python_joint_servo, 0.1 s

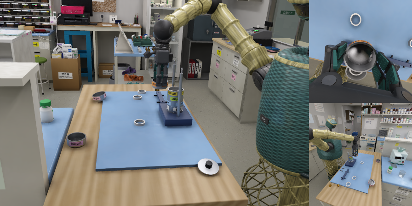R joints 152 46 38 119 -55 -74 51, 606 -248 207, 1 1 -100, -4 -100 -1, 75. Torso joints 528. Base. Camera 847 945 581, -17 -91 -37, -99 17 4
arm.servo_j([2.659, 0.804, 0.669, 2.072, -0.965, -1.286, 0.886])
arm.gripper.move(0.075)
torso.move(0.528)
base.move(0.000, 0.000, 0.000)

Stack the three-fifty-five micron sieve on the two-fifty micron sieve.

arm.servo_j([2.718, 0.843, 0.658, 2.131, -0.954, -1.320, 0.905])
arm.gripper.move(0.067)
